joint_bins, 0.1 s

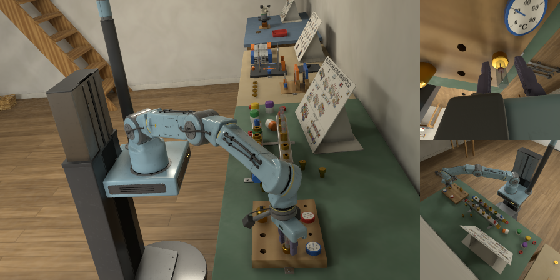R joints 43 70 -11 34 -16 92 -106, 561 -510 874, 0 2 -100, 49 -87 -1, 40. Torso joints 488. Base. Camera 538 -1337 1591, -15 89 -44, 99 11 -11

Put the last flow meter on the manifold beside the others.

128 129 128 126 128 129 128 140 128 128 128 128
